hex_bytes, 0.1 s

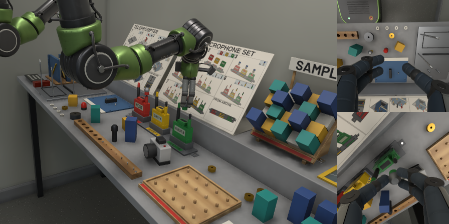R 84 322 949, -1 100 -4, 5 -4 -100, 12, tips 0 -14 145, 12 15 146, -12 16 146. L -404 228 1258, 0 100 -1, -52 1 86, 31, tips 0 25 145, 12 -23 147, -12 -24 146. Base. Camera 501, 3 36 93, 100 -8 0

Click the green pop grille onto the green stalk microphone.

81280380D806801818FFD8008008008008008008008008007FF7FC7FF800800800C09800800800800800800800800800800800800
